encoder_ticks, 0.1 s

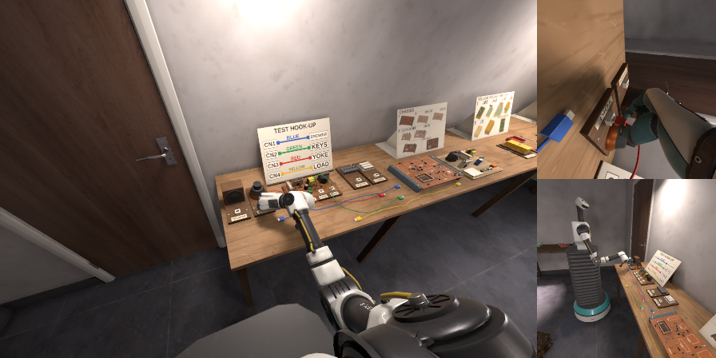R joints 15 11 93 53 -60 -112, 582 -194 58, 80 -2 -60, 3 100 2, 4, tips 15 34 124, 15 62 125, 7 45 63, -10 42 56, -22 41 51. Torso joints 387. Base. Head -20 42. Camera 77 -32 694, 69 -25 -68, -34 -94 0
2216,2173,3102,2654,1366,774,4,15,34,124,15,62,125,7,45,63,-10,42,56,-22,41,51,387,0,0,2048,1821,2527

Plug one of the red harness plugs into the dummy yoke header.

2212,2176,3095,2669,1378,774,0,16,47,120,17,50,121,7,45,63,-10,43,56,-21,41,51,386,0,0,2048,1822,2526
